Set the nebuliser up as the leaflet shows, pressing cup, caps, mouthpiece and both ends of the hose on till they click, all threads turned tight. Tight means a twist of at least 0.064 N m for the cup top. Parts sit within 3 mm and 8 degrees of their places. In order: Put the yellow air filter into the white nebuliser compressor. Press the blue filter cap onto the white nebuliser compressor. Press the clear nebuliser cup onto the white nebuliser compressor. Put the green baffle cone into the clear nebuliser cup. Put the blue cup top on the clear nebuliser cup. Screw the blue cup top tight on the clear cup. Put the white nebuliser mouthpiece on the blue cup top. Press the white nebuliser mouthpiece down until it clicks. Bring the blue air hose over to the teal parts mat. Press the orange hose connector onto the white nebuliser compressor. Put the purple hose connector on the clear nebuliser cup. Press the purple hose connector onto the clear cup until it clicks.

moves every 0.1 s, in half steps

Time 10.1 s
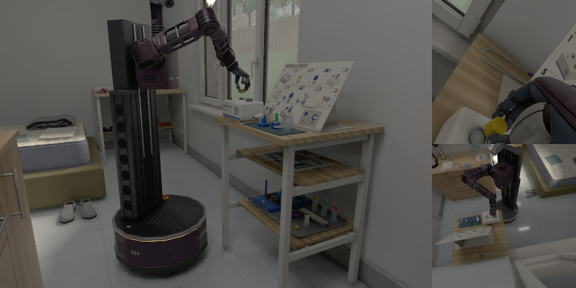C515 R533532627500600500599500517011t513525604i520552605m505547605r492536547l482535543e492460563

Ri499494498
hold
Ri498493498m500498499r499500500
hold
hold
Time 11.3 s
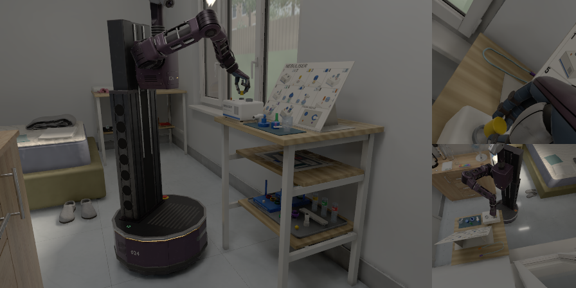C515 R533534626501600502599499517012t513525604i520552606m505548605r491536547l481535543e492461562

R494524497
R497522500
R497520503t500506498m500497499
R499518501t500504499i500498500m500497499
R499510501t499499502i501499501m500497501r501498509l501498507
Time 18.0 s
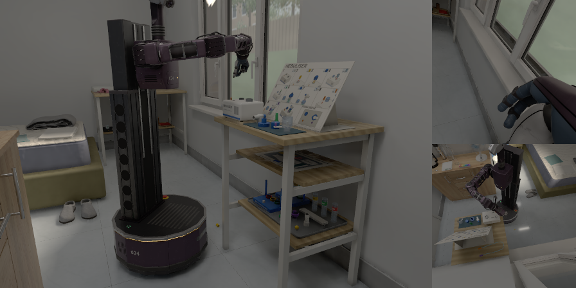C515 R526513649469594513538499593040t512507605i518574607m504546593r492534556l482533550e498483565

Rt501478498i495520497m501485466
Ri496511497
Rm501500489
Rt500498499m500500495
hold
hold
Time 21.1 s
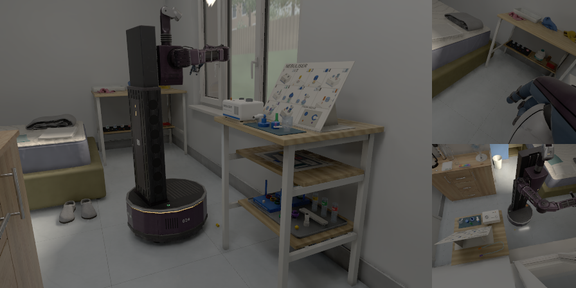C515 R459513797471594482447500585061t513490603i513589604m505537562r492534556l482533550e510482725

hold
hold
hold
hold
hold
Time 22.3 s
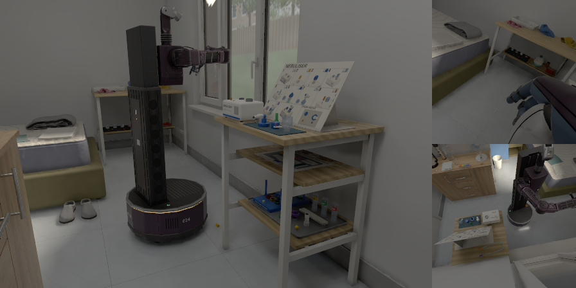C515 R458514798464592485448493585061t513490603i513589604m505537562r492534556l482533550e511487725

R503510511512504527500
R508512514515506530500e505576487
R515516513517510533500e503592480
R524522513519514537500e499602473
R534528512519520540500e494606467
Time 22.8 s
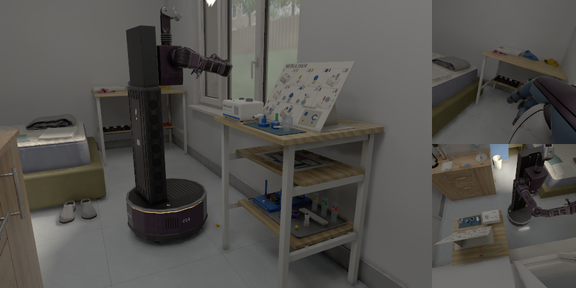C515 R461517802439580500459469586061t513490603i513589604m505537562r492534556l482533550e513507720

R545540510517526539500e485610461
R556552507517530539500e476616451
R566568500516536537500e466616444
R574584491512540536500e457614434
R581604475506546533500e445612425
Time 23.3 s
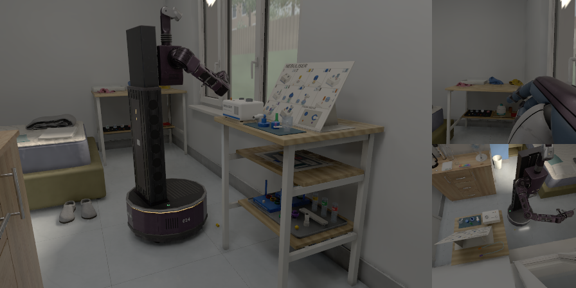C515 R476531804421554530497449586061t513490603i513589604m505537562r492534556l482533550e506536708

R582624461502550531500e436606418
R582644444496554525500e429596410
R574656427490554521500e420584407
R566666407484554518500e415572404
R554674388478552515500e412558401
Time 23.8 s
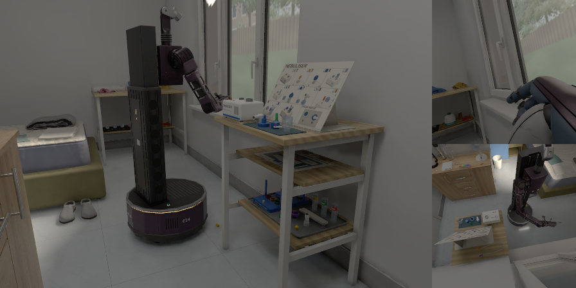C515 R497566789432540562546457578061t513490603i513589604m505537562r492534556l482533550e488559685

R540676368474550511500e411544400
R524672354470546506500e409530401
R509662340465542503500e411518403
R497648334462536500500e416506409
R488632333462532500500e423496416
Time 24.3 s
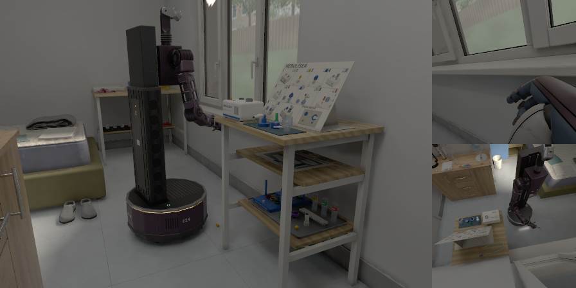C515 R504609752457555571576479562061t513490603i513589604m505537562r492534556l482533550e465566660

R479614335463526499500e430488423
R475596342463522499500e437484430
R473578355466518499500e445480439
R472560372470514498500e453480448
R473546390475510499500e463480458
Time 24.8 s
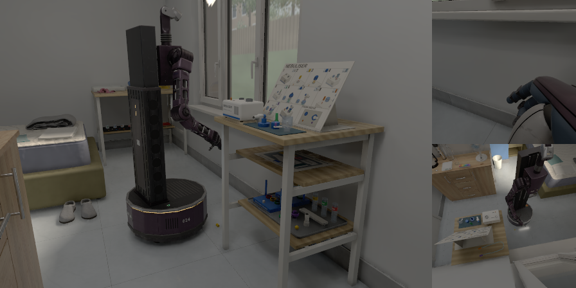C515 R499632712470575559586495550061t513490603i513589604m505537562r492534556l482533550e450562643

R478534413479508498500
R485522437484506498500
R490512463490502498500
R496506484
R497502497499500501500
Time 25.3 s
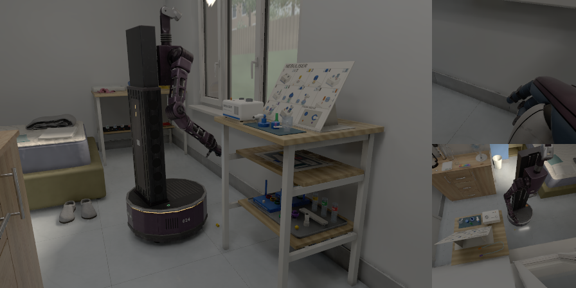C515 R495638698473582551588499547061t513490603i513589604m505537562r492534556l482533550e445559637

hold
hold
hold
R501500501
hold
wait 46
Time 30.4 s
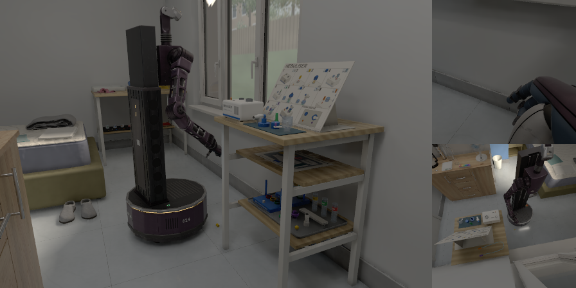C515 R495638697473582551588500547061t513490603i513589604m505537562r492534556l482533550e446559637

B496500500
B485500500
B472500500
B466500501
B472500501
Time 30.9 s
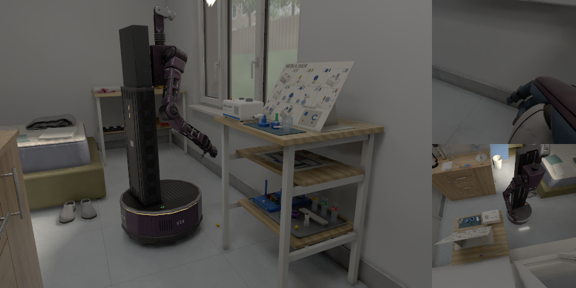C515 R486638691473582551588500547061t513490603i513589604m505537562r492534556l482533550e438559632

hold
hold
hold
hold
hold
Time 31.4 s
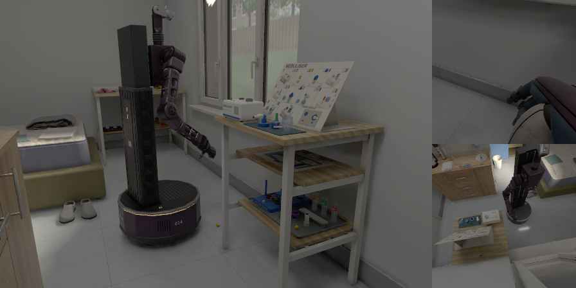C515 R485638690473582551588500547061t513490603i513589604m505537562r492534556l482533550e435559630

hold
hold
hold
hold
hold
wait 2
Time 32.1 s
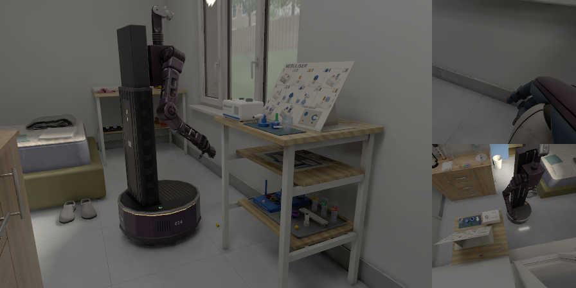C515 R485638690473582551588500547061t513490603i513589604m505537562r492534556l482533550e435559630

R518496502t500514502i500487502
R540494504t500518502i500483502
R559492504t500516501i500485501
R568490505t500505500i500497500
R561490506t500506500i500495500m500500499r500500499
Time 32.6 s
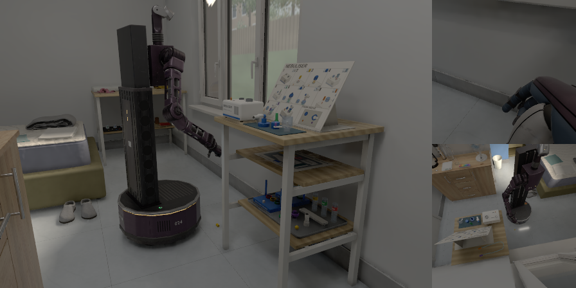C515 R497636691473582551588500547036t513506605i513573606m505537562r492534555l482533550e443560631

R547492506t500503500i500497500m499500500r499500500
R525496504m500500501
Rm500500501
Rt500507499i500494499m501500499r500500499l500500499
Rt500502500i500498500m500500499r501500500l501500500
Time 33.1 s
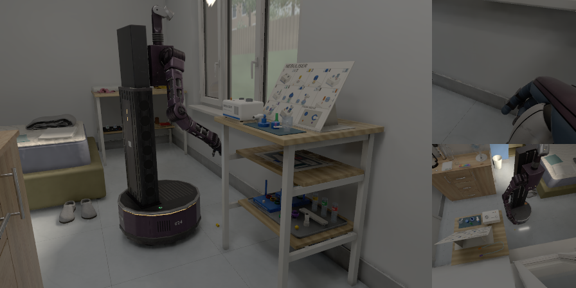C515 R501636692473582551588500547027t513512604i513567605m505537562r491534555l482533550e447560632

Rt500499500i500501500
Ri500503500r500500501
hold
R500498503
hold
hold
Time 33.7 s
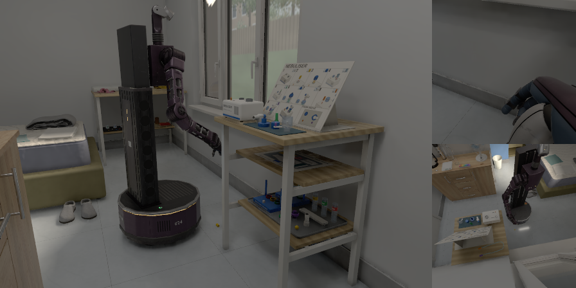C515 R501635692473582551588500547030t513510605i513569605m505537562r492534556l482533550e447560632

hold
R501502501
R501506501
R500512503e501512499
R499520501e499522496
R499528501e499530496
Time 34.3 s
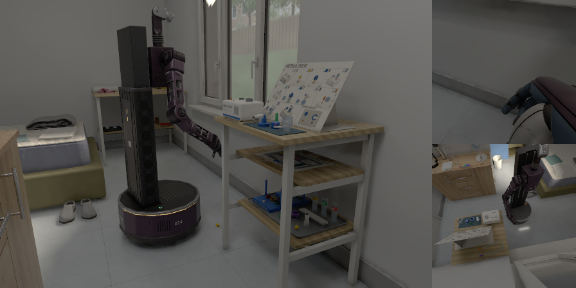C515 R501639692473582551588500547030t513510605i513569605m505537562r492534556l482533550e448562632

R500534500e499534499
R500540500e500540500
R500546500e501544501
R500550503e500546506
R500554503e501548510
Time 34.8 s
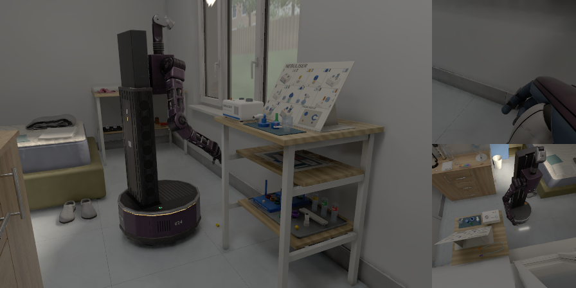C515 R501650692473582551588500547030t513510605i513569605m505537562r492534556l482533550e448573633

R500548500e501546504
R500546500e500544500
R500544500e499544499
R500544503e500544500
R500544503e500544500
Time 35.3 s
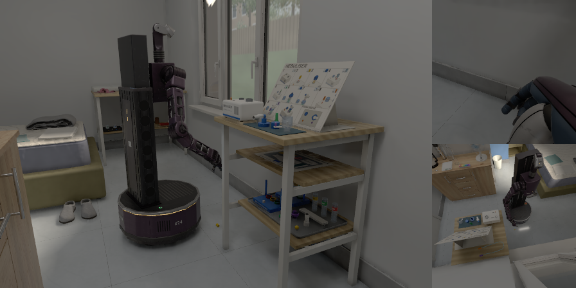C515 R501662692473582551588500547030t513510605i513569605m505537562r492534556l482533550e448584633

R501544501e500544500
R500542500e499544499
R500544500e499544499
R500548500e500546500
R500546500e500546500
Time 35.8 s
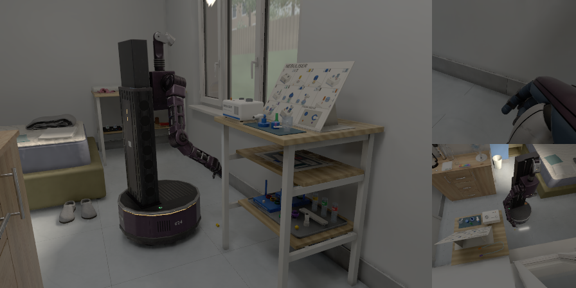C515 R501673692473582551588500547030t513510605i513569605m505537562r492534556l482533550e448596633

R499546501e500544500
R499544501e500544500
R501544501e500544500
R501542501e499544499
R500546500e500546500
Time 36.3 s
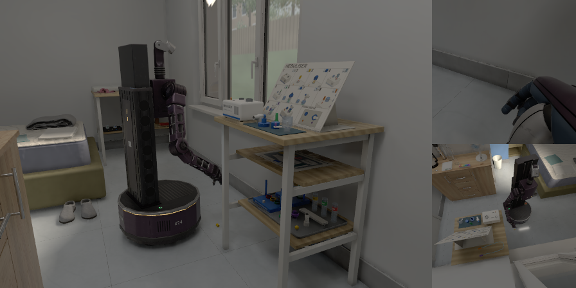C515 R501685692473582551588500547030t513510605i513569605m505537562r492534556l482533550e448607634

R500544500e499546499
R500546500e500546500
R499546501e500544500
R499544501e500544500
R500542500e499544499
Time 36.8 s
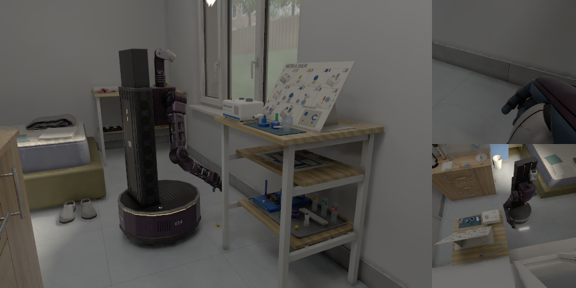C515 R501696692473582551588500547030t513510605i513569605m505537562r492534556l482533550e448619633

R500544500e499546499
R500546500e500546500
R500548500e501546501
R500544500e500544500
R500544503e500544500
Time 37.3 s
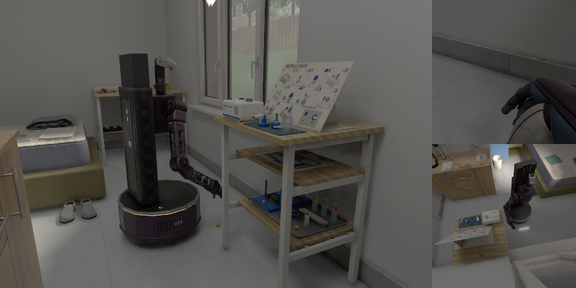C515 R501708692473582551588500547030t513510605i513569605m505537562r492534556l482533550e448630633

R500542503e499544499
R500546500e500546500
R500546500e500546500
R500548500e500546500
R500544500e499546499
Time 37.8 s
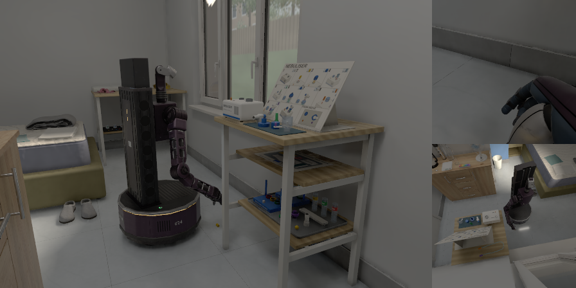C515 R501719692473582551588500547030t513510605i513569605m505537562r492534556l482533550e448642633

R500544500e499546499
R500546500e500546500
R500546500e500546500
R500544500e500544497
R500538500e499542493
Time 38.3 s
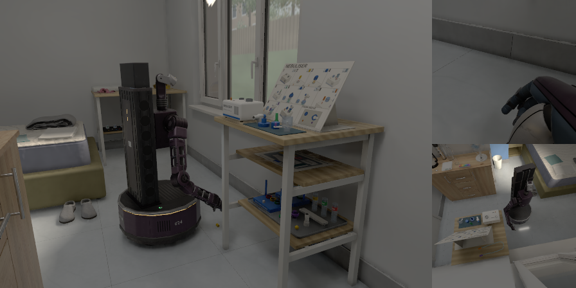C515 R501731692473582551588500547030t513510605i513569605m505537562r492534556l482533550e448653633

R500532500e499538490
R500524500e499530493
R499518501e499520499
R499510501e499510501
hold
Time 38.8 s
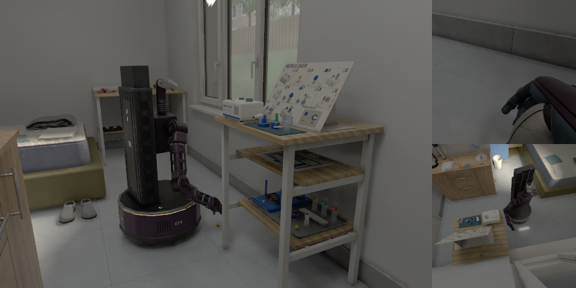C515 R501735692473582551588500547030t513510605i513569605m505537562r492534556l482533550e448660632

R500502500
hold
hold
R499524493t500504500i500496500
R498546486t500505500r500500499
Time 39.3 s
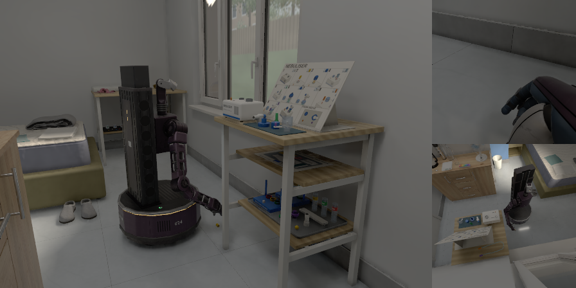C515 R501738691473582551588500547028t513511605i513567605m505537562r492534556l482533550e448661633

R496556484499500499500t500503500r500501500
R496550487t500505500i500496500r500500499
R497532491t499500500i500499500r500500501
Rt500499500r500500501
Rt500498500i500501500r500500501
